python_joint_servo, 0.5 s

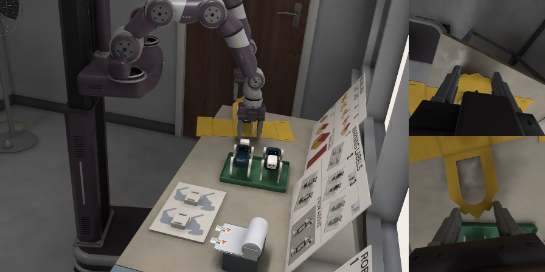R joints -4 43 33 75 1 28 92, 498 -157 865, 1 1 -100, 100 2 1, 59. L joints 1 55 8 94 2 23 89, 491 197 865, 0 -1 -100, 100 3 0, 59. Torso joints 768. Base. Camera 346 -1619 1636, -1 88 -47, 100 4 5
right.servo_j([-0.069, 0.757, 0.575, 1.302, 0.016, 0.491, 1.610])
right.gripper.move(0.059)
left.servo_j([0.025, 0.963, 0.132, 1.634, 0.028, 0.409, 1.548])
left.gripper.move(0.059)
torso.move(0.768)
base.move(0.000, 0.000, 0.000)

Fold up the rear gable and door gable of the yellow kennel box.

right.servo_j([-0.062, 0.668, 0.576, 1.333, 0.346, 0.574, 1.318])
right.gripper.move(0.050)
left.servo_j([0.036, 0.883, 0.129, 1.657, 0.391, 0.512, 1.219])
left.gripper.move(0.050)
